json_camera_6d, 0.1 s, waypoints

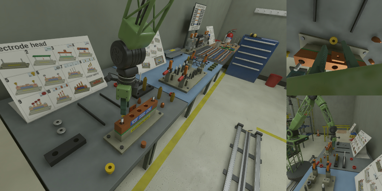R -78 62 583, -12 82 55, 13 -54 83, 42. Base. Camera 446, 12 -83 -55
{"arm": {"position": [-0.078, 0.062, 0.583], "rotation": [-0.984, -0.172, 0.045, 0.132, -0.539, 0.832], "gripper": 0.042}, "base": [0.000, 0.000, 0.000]}

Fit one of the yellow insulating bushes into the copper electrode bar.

{"arm": {"position": [-0.083, 0.094, 0.602], "rotation": [-0.984, -0.172, 0.045, 0.132, -0.539, 0.832], "gripper": 0.042}, "base": [0.000, 0.000, -0.001]}
